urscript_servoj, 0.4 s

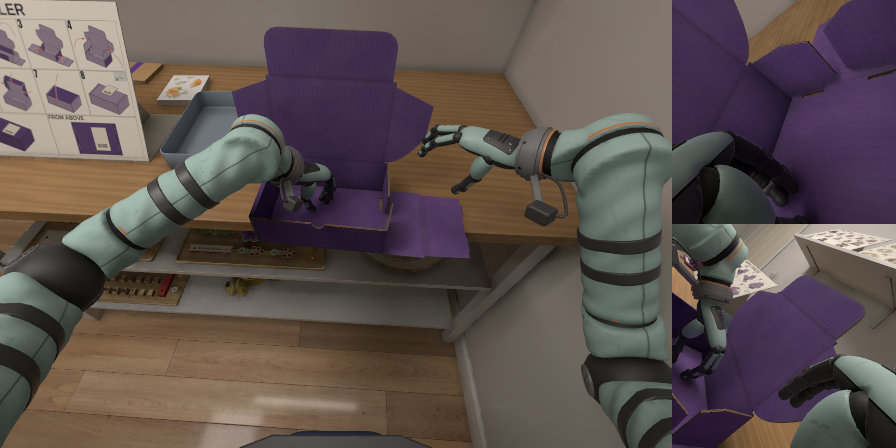R joints 39 31 6 119 89 -94 17, 537 -166 973, 33 34 -88, 61 64 47, 67, tips 13 0 105, 18 78 106, 4 82 105. L joints 66 36 -43 95 79 -84 38, 570 36 855, 0 0 -100, -70 72 0, 19, tips 13 -24 104, 18 -56 105, 4 -56 105. Torso joints 176. Base. Head 0 40. Camera 185 0 1285, 61 0 -79, 0 -100 0
servoj([0.6853, 0.5442, 0.1087, 2.0811, 1.5593, -1.6332, 0.3050]) # right
rq_move(42) # right
set_thumb([0.013, 0.000, 0.105]) # right
set_index([0.018, 0.078, 0.106]) # right
set_middle([0.004, 0.082, 0.105]) # right
servoj([1.1505, 0.6253, -0.7549, 1.6664, 1.3747, -1.4609, 0.6667]) # left
rq_move(194) # left
set_thumb([0.013, -0.024, 0.104]) # left
set_index([0.018, -0.056, 0.105]) # left
set_middle([0.004, -0.056, 0.105]) # left
set_torso([0.176])
set_base([0.000, 0.000, 0.0000])
set_head([0.0020, 0.6994])

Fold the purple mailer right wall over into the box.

servoj([0.3237, 0.4434, 0.3508, 2.1869, 1.8625, -1.5451, -0.1190]) # right
rq_move(45) # right
set_middle([0.004, 0.079, 0.106]) # right
servoj([1.1459, 0.6201, -0.7601, 1.6544, 1.3683, -1.4558, 0.6561]) # left
rq_move(141) # left
set_thumb([0.013, -0.014, 0.105]) # left
set_index([0.018, -0.065, 0.107]) # left
set_middle([0.003, -0.061, 0.107]) # left
set_base([0.000, 0.000, -0.0002])
